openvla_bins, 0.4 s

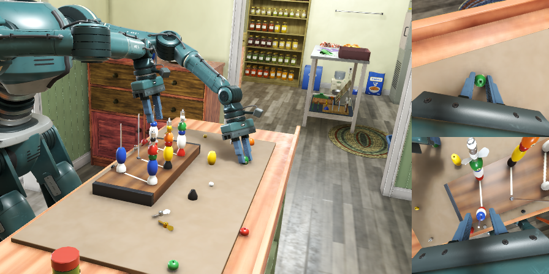R -160 -62 1250, 18 96 22, -44 27 -86, 39. L 126 69 1281, 23 97 1, -73 18 -66, 24. Base. Camera 508, 6 -94 -33

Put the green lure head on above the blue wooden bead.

156 93 85 127 87 104 99 125 116 124 128 125 127 0 128 128 128
